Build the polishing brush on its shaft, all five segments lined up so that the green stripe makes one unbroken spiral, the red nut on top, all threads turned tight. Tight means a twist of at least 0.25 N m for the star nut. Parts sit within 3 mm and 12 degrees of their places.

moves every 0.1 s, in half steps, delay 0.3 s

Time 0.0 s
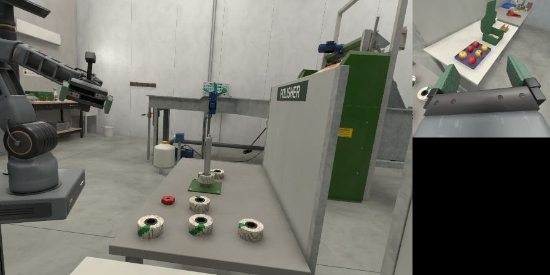C509 R426506400543518411415474454094e323473443

hold
B505500504
B518500513
B533501525
B545501535
R502500502 B549502538
B547502535
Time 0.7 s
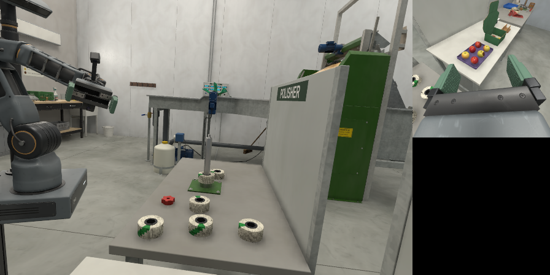C509 R431506403545518412416474452094e326473444

B538501527
B522500514
hold
hold
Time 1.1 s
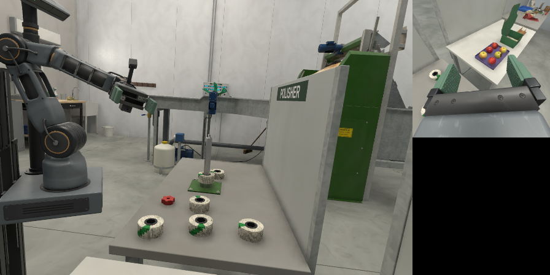C509 R454506420554518418422473443094e344473448

hold
hold
hold
hold
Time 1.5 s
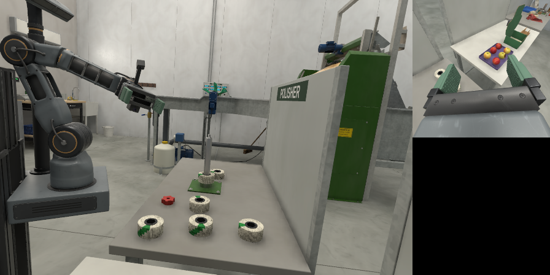C509 R457506422555518419423474442094e349473450

R520516501504504500500
R540534502508508500500
R564552504510512502500
R576564503512514500500
R582570503512516498500
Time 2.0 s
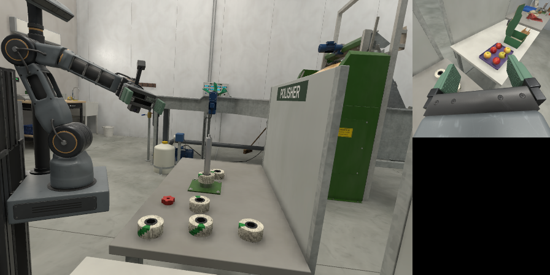C509 R459507422554519418422474442094e352472451

R580570503512516498500
R580570505512514496500
R580572505512514496500
R580572505512516496500
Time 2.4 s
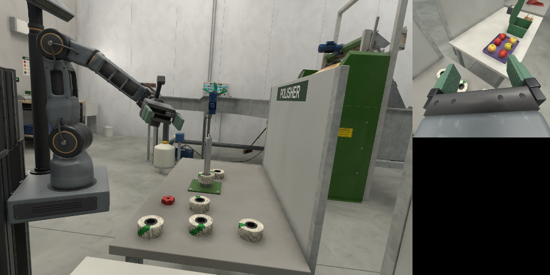C509 R474520423546526415417479449094e378466455

R580570505512516496500
R580570505512514496500
R580572503512514496500
R580572503512514496500
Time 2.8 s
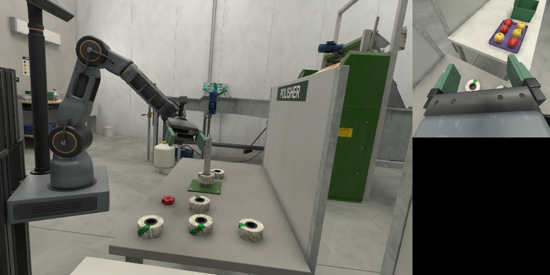C509 R492536425536533413410486458094e406469458

R580572505510514496500
R578572505510512496500
R578574505510510496500
R578574505508510496500
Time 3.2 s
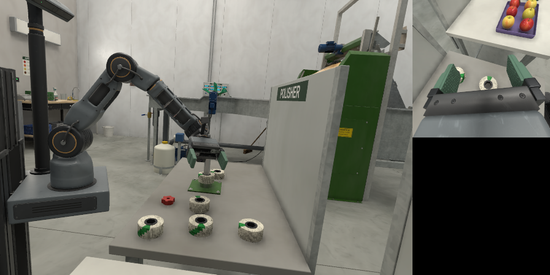C509 R509552426526539412406491468094e429481461

R576574505508508496500
R574574505506504496500
R568568503506502496500
R554554502
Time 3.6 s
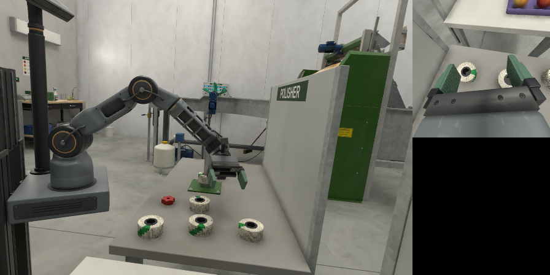C509 R526569427519544412403496477094e447499462

R536536501502500498500
R518516501
hold
hold
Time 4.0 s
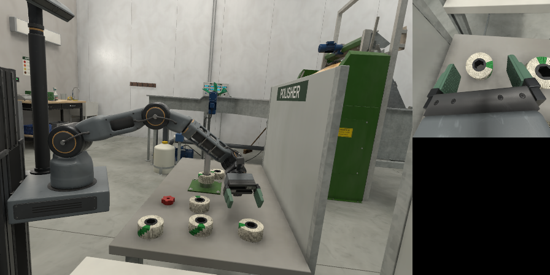C509 R540584428517547414402499480094e457520463

hold
hold
hold
hold
